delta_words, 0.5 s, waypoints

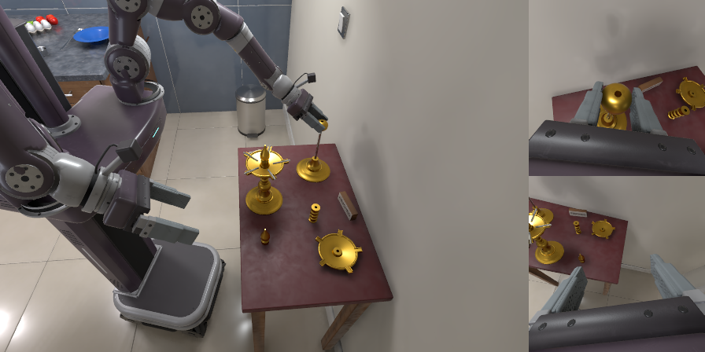R -137 415 280, 77 63 10, 34 -28 -90, 94. L 195 572 759, 76 58 -28, -34 0 -94, 41. Base. Camera 795, 1 74 67, 100 -1 0

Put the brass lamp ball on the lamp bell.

R right 0 tipaway 0 L right 1 down 75 tipaway 0 close 10 B500500500
